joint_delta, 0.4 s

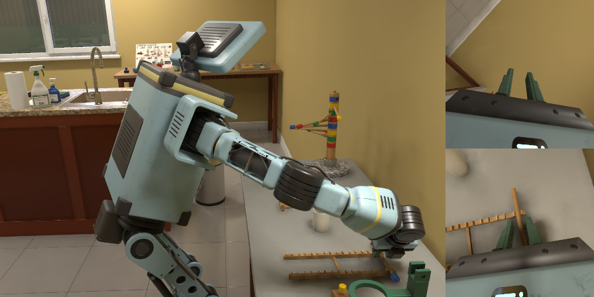R joints 88 73 -88 62 -48 65 -96, 481 -544 29, 21 52 -83, 92 -39 -1, 27. L joints -3 57 69 79 96 -64 66, 364 782 265, 92 5 -38, 33 38 86, 27. Torso joints 426. Base. Camera -313 -1271 732, 36 87 -34, 92 -39 -3

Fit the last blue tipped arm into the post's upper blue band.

R487491501488506493489500 B500500500
